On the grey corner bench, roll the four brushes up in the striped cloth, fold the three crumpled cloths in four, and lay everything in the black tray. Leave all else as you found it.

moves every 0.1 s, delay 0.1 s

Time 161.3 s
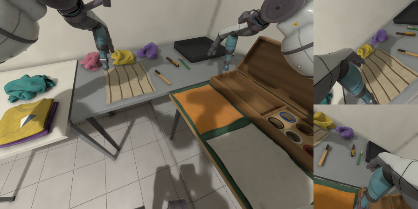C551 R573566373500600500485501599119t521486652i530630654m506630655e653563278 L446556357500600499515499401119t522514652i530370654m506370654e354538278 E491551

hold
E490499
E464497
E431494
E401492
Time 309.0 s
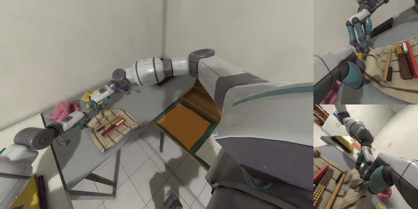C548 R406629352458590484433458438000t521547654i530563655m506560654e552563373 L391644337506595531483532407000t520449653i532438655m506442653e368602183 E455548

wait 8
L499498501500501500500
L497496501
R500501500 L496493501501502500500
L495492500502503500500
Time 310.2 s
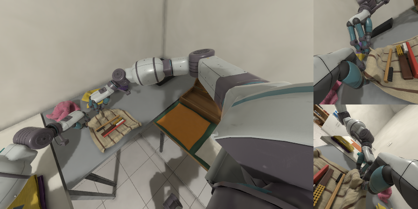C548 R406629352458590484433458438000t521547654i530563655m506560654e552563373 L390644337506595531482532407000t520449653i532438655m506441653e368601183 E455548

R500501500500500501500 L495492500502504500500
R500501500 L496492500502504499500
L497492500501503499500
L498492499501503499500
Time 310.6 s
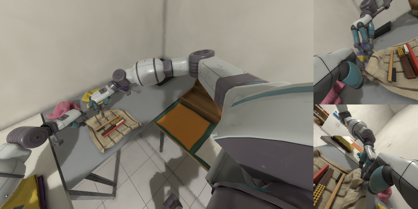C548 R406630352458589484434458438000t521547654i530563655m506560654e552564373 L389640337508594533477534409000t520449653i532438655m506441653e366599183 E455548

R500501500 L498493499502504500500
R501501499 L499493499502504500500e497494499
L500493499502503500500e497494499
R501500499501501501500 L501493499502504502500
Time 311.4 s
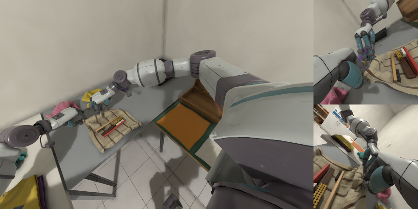C548 R407630351456589487434458438000t521547654i530563655m506560654e554565372 L388634336509592538467539414000t520449653i532438655m506441653e364596181 E455548

R504500495502501502500 L506494494503504503500
R504501496 L506495494503504503500
R504501496501501501500 L507495494502504503500
R504501496501501501500 L506496493502504502500
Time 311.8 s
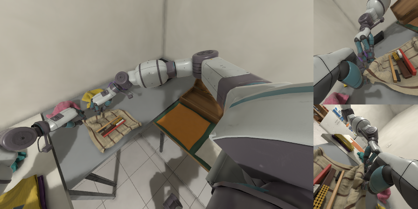C548 R409630350454588489434458438000t521547654i530563655m506560654e557565372 L391631334507590542459541418000t520449653i532438655m506441653e364595178 E455548

R504501496502501502500 L506498493503504502500
R504501496 L506500494503503503500
R504501496501501501500 L506500495502503503500
R504501496501501501500 L505500495501502503500
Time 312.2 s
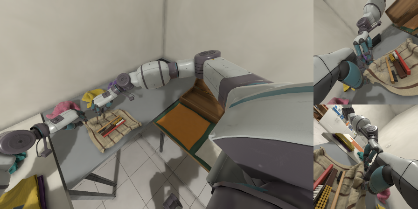C548 R410631348452587492434458438000t521547654i530563655m506559654e560565372 L394630331505589545453542422000t520449653i532438655m506441653e364595175 E455548

R504501497502501502500 L506500494502502503500
R504501497e505496500 L506500494502502502500
R504501496501501501500 L506501494502502502500
R503501496502501501500 L506501494502501503500
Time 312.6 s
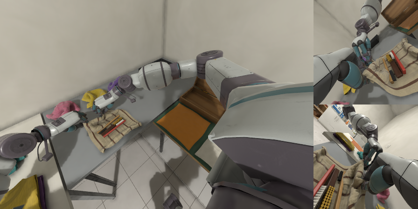C548 R412631347450586494434457438000t521547654i530563655m506559654e562564372 L396630329503588547450542424000t520449653i532438655m506441653e364595173 E455548

R504504496502501501500 L506503494502501503500
R504503496501501502500 L506502494502502503500
R504503496501501502500 L507503494502502503500
R504502496 L507503494502502503500
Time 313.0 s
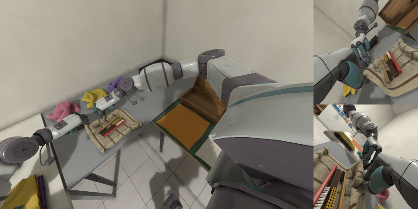C548 R413633345448585497434457439000t521547654i530563655m506559654e565564371 L398631326500586550446542427000t520449653i532438655m506441653e365596170 E455548

R504502496502501501500 L507504494502502502500
R504503496 L506505493501502502500
R503503496501501501500 L506505494501501502500
R503503497501501501500 L505504495501501502500
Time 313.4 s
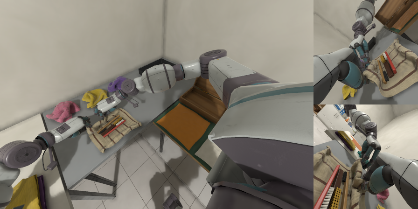C548 R415633343447585499433458438000t521547654i530563655m506559654e566564371 L401633324498585552443542429000t520449653i532438655m506441653e366597168 E455548

R503502498501500501500 L504504496501501502500
R502501499 L502502497
R501501499 L502501499
hold
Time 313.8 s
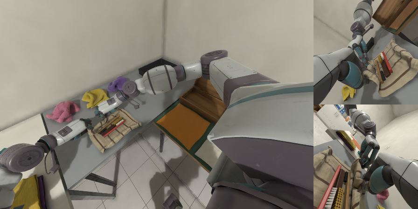C548 R416634343446584501434458438000t521547654i530563655m506559654e567565371 L403634323496584554441542431000t520449653i532438655m506441653e366597166 E455548

hold
hold
hold
R501500499 L501500498
R502501498 L502501497
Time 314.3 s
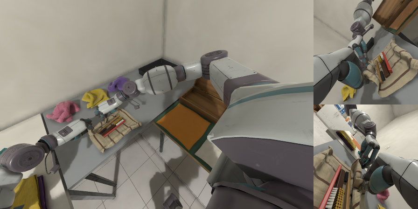C548 R416634342446584501434458438000t521547654i530563655m506559654e568565371 L403634323497584553441542430000t520449653i532438655m506441653e366597166 E455548

R503501497 L504502496501500500500
R505501496 L506502495
R505501496 L506502494e499498495
R505501496 L505502495
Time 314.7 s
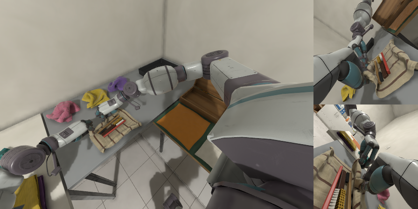C548 R417634341446584501434458438000t521547654i530563655m506559654e569564371 L405635321497584554441542431000t520449653i532438655m506441653e367598164 E455548

R504501496 L505502495
R504501496 L505502495
R504501496 L505503495
R505501496 L505503495
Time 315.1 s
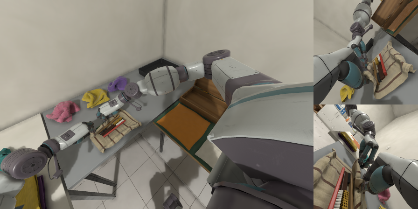C548 R419635339446584501434458438000t521547654i530563655m506559654e570564370 L407636319497584554441542431000t520449653i532438655m506441653e367597162 E455548

R504501496 L506503495
R504502496500501500500 L506503495
R504501496 L505504495
R504501496 L505504495
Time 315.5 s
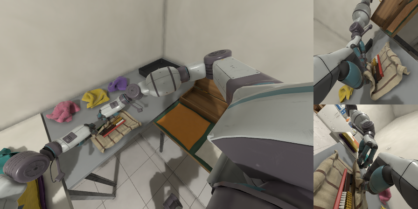C548 R421635337446584501433458439000t521547654i530563655m506559654e572563370 L409637316497584554441542431000t520449653i532438655m506441653e368598160 E455548

R504502496e502497500 L506504496
R504502497e502497500 L506505496
R504501497 L505505496
R504502496 L505505496
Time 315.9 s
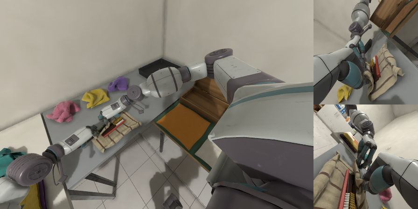C548 R422636336446584501433458439000t521547654i530563655m506559654e572563370 L411639315497584554442542431000t520449653i532438655m506441653e369600159 E455548

R503501497 L504504497
R502501497 L504504497
R502501498 L503503498
L502502499
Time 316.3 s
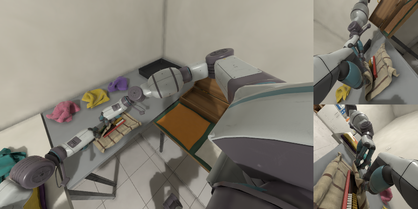C548 R424637335446584501433458439000t521547654i530563655m506559654e573563370 L413641314497584554441542431000t520449653i532438655m506441653e370601158 E455548

hold
hold
L500500499
hold
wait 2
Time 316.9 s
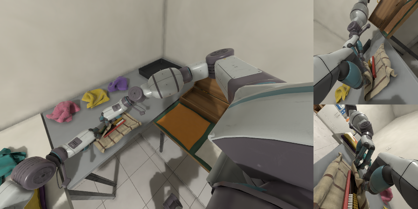C548 R424637334446584501433458439000t521547654i530563655m506559654e574563370 L414642313497584554441542431000t520449653i532438655m506441653e370601158 E455548

Lt503487495i497510496m500502499
Lt502500498i498495500m499490501
Lt502516500i499482500m500481501
Lt502521501i499478500m500477501
Lt501519501i500481499
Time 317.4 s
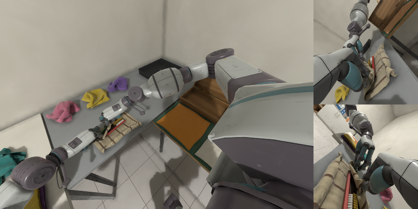C548 R424637334446584501433458439000t521547654i530563655m506559654e574563370 L414642313497584554441542431009t521457652i530427655m506427654e370601158 E455548

Lt500509501i500491500m500491500
hold
R500500499
hold
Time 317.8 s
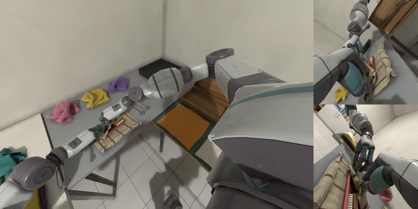C548 R424637334446584501433458439000t521547654i530563655m506559654e574563370 L414642313497584554441542431036t521470654i530414655m506415654e370601158 E455548

Lt500499500
hold
hold
L498496499
L495491497500501499500
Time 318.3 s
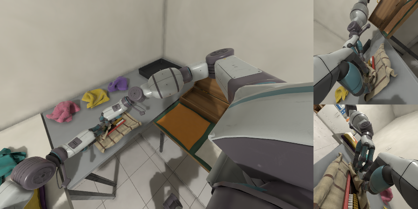C548 R424637334446584501433458439000t521547654i530563655m506559654e574562370 L414641313497584554441542431035t521470654i530414655m506414654e370601158 E455548

L492487494499502498500
L489485493498502497500
L487485494497502497500
L487487496497502497500
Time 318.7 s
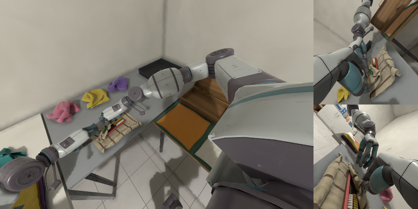C548 R424637334446584501433458439000t521547654i530563655m506559654e574563370 L410636311500585553441543431035t521470654i530414655m506414654e367595156 E455548

L485490497495503497500
L483491499494505497500
L480491501493505496500
L479492503493505496500
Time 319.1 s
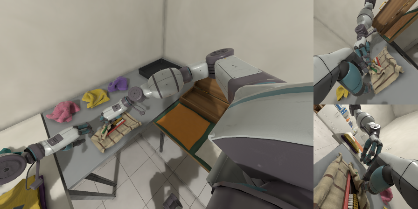C548 R424637334446584501433458439000t521547654i530563655m506559654e573562370 L404631309507588546439541432035t521470654i530414655m506414654e364590157 E455548

L478493505493505496500
L477493506493506496500
L477494508492506496500
L478495510493505496500
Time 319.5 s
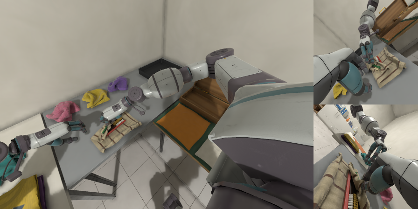C548 R424637334446584501433458439000t521547654i530563655m506559654e573562370 L395628311516592536436538433035t521470654i530414655m506414654e362589163 E455548

L480497511493505496500e495495527
L481498512493505496500
L484498514492504498500
L487500516491504500500
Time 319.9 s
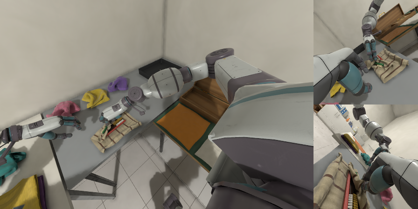C548 R424637334446584501433458439000t521547654i530563655m506559654e573562370 L386627315524594525433535434035t521470654i530414655m506414654e361587174 E455548

L488501518491503501500
L489503518491503501500
L491504516492503501500
L492503515493502501500
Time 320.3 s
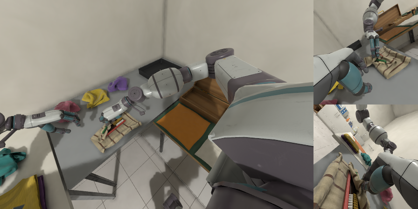C548 R424637334446584501433458439000t521547654i530563655m506559654e573562370 L382628322525596512430526434035t521470654i530414655m506414654e360585189 E455548

L494503512495501501500
L496502509496501501500
L499502504
hold
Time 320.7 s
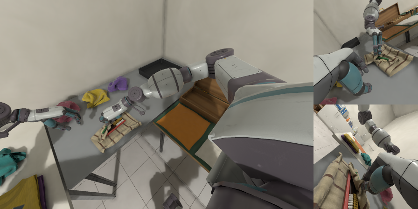C548 R424637334446584501433458439000t521547654i530563655m506559654e573562370 L379629326524597504428521434035t521470654i530414655m506414654e360584199 E455548

L500500500
hold
Lt500501500
L501498499500497499500e498497495
L502497498499493499500e497496489
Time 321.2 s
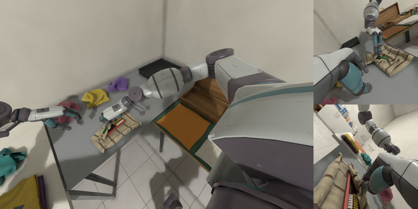C548 R424637334446584501433458439000t521547654i530563655m506559654e573563370 L379629326524597504428521434035t521470654i530414655m506414654e360584200 E455548

L503495496498488498500
L504495494498485498500
L505495494498484498500
L505495495498484497500
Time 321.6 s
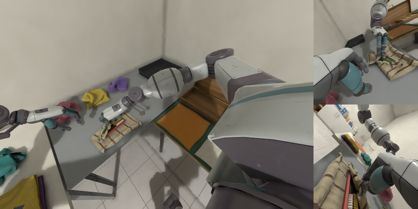C548 R424637334446584501433458439000t521547654i530563655m506559654e573563370 L381628325525597505440520423036t521470654i530414655m506414654e359582193 E455548

L505497495498484497500e496494477
L505497495498484498500
L505497494499484498500
L505497494499484498500
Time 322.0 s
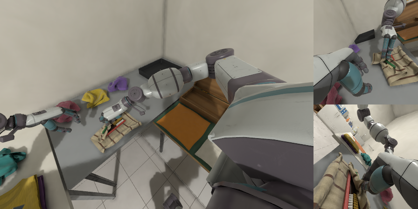C548 R424637334446584501433458439000t521547654i530563655m506559654e574563370 L383626323527596508460519410036t521470654i530414655m506414654e357580184 E455548

L505498494498484498500
L505498495498484498500
L507499495498484497500
L506499495498483497500e498491487
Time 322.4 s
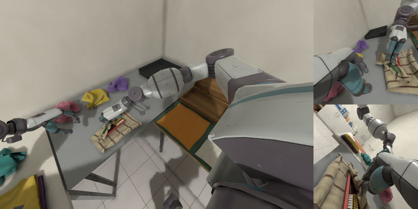C548 R424637334446584501433458439000t521547654i530563655m506559654e574563370 L385625321527595512483517403036t521470654i530414655m506414654e357577177 E455548

L506499494497483498500
L506499494498484498500
L507500494498484497500
L507500495498484497500
